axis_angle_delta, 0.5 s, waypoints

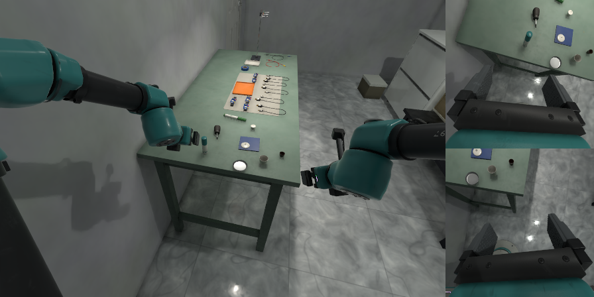R 481 -215 1048, 66 1 -75, 19 -97 15, 94. L 590 225 1043, 68 1 -73, 1 -100 -1, 94. Camera 53 11 1508, 73 10 -67, 14 -99 0

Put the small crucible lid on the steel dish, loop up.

right position: 17.7 7.9 -5.8; rotation: 0.45 -0.88 -0.17 10.1
left position: 0.0 0.0 0.0
